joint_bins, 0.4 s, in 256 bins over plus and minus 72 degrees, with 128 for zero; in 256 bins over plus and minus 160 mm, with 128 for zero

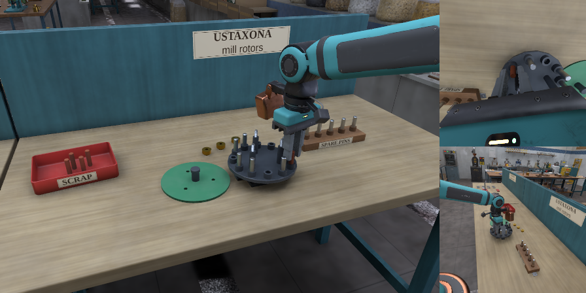R joints 16 -10 118 0 72 0, 524 -136 882, 0 0 -100, 28 96 0, 22. Base. Camera 225 545 1294, 53 -70 -48, -79 -61 0

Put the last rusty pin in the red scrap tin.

128 128 128 128 128 128 50 128 128 128
